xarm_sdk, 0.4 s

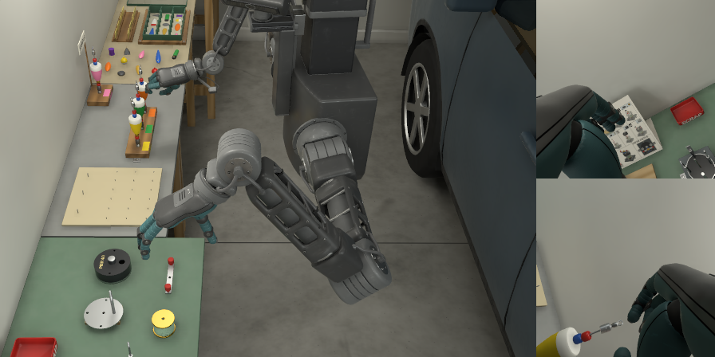R 437 -453 229, 62 -30 -73, 76 48 44, 19, tips 17 23 107, 17 69 108, 6 44 74, -10 40 66. L 382 529 552, 0 0 -100, -100 0 0, 96, tips 15 12 123, 21 -106 124, 4 -106 125, -13 -107 122. Base. Camera 375 1339 1389, -14 -75 -65, -99 15 4
right.set_servo_cartesian([436.5, -453.5, 229.3, 148.7, 31.8, 104.7])
right.set_gripper_position(164)
right.move_thumb(16.6, 22.9, 106.6)
right.move_index(17.0, 68.9, 107.9)
right.move_middle(5.8, 44.0, 73.6)
right.move_ring(-10.2, 40.3, 65.5)
left.set_servo_cartesian([382.1, 529.0, 551.6, 180.0, 0.0, -90.0])
left.set_gripper_position(850)
left.move_thumb(15.0, 12.0, 123.1)
left.move_index(21.1, -105.6, 124.2)
left.move_middle(4.0, -106.2, 125.3)
left.move_ring(-12.6, -106.9, 121.5)
base.move(0.0, 0.0, 0.0)

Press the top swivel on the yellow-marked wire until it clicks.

right.set_servo_cartesian([448.1, -465.7, 214.5, 152.7, 46.2, 117.8])
right.set_gripper_position(133)
right.move_thumb(16.7, 24.6, 105.4)
right.move_index(17.0, 66.2, 106.7)
right.move_middle(5.8, 43.9, 72.9)
right.move_ring(-10.2, 40.3, 64.8)
left.set_servo_cartesian([381.9, 528.9, 551.4, 180.0, 0.0, -90.1])
